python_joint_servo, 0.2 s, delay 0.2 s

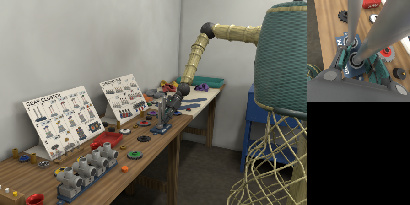R joints 99 27 37 110 -10 18 -71, 696 0 65, 37 59 -72, 84 -54 0, 46. Torso joints 831. Base. Camera 150 1389 601, 39 -88 -28, -91 -41 2
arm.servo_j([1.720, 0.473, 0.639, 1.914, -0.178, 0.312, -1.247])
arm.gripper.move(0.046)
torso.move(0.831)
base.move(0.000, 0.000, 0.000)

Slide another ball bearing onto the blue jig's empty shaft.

arm.servo_j([1.708, 0.471, 0.641, 1.903, -0.200, 0.307, -1.241])
arm.gripper.move(0.061)
